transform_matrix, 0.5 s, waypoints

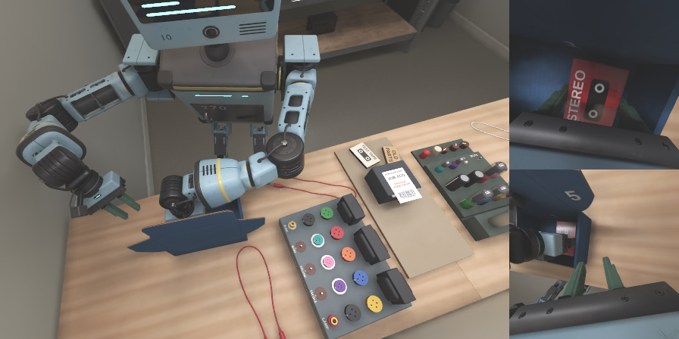R 523 -236 159, 15 38 -91, 56 -79 -24, 32. L 525 -80 27, 15 4 -99, 25 -97 0, 84. Base. Camera 744 155 795, -50 -6 -86, -6 100 -3
right matrix: 0.817 0.557 0.149 0.523 0.473 -0.795 0.381 -0.236 0.331 -0.241 -0.912 0.159; gripper: 0.032
left matrix: 0.958 0.245 0.148 0.525 0.242 -0.969 0.042 -0.080 0.153 -0.004 -0.988 0.027; gripper: 0.084
base: 0.000 0.000 0.000

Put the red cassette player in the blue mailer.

left matrix: 0.958 0.245 0.148 0.525 0.242 -0.970 0.041 -0.080 0.154 -0.003 -0.988 0.020; gripper: 0.094
